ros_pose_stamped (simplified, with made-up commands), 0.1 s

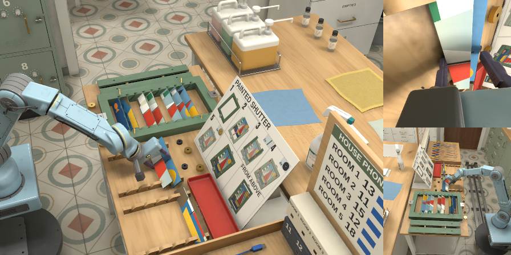R 592 -307 857, 58 -2 -81, 81 -1 58, 57. Base. Camera 329 -1312 1968, 28 69 -67, 93 -36 2
pose: {position: {x: 0.5920, y: -0.3072, z: 0.8570}, orientation: {x: 0.680, y: 0.667, z: 0.210, w: 0.222}}
gripper: {position: 0.0567}
base: {forward: 0.0000, left: 0.0000, turn_left: 0.000}

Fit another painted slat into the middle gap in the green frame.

pose: {position: {x: 0.5919, y: -0.3074, z: 0.8569}, orientation: {x: 0.680, y: 0.665, z: 0.214, w: 0.221}}
gripper: {position: 0.0167}
base: {forward: 0.0000, left: 0.0001, turn_left: 0.000}
